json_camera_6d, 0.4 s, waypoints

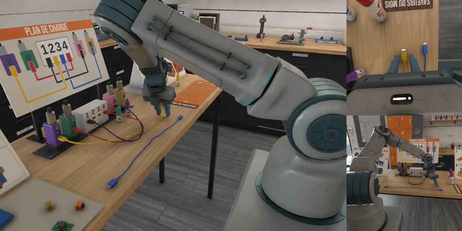R -38 -12 975, 14 69 71, 92 17 -35, 28. Base. Camera 427, 0 -91 -42
{"arm": {"position": [-0.038, -0.012, 0.975], "rotation": [0.366, -0.702, 0.611, 0.920, 0.172, -0.353], "gripper": 0.028}, "base": [0.000, 0.000, 0.000]}

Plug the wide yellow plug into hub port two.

{"arm": {"position": [-0.038, -0.002, 0.978], "rotation": [0.365, -0.702, 0.612, 0.920, 0.172, -0.351], "gripper": 0.028}, "base": [0.000, 0.000, 0.000]}
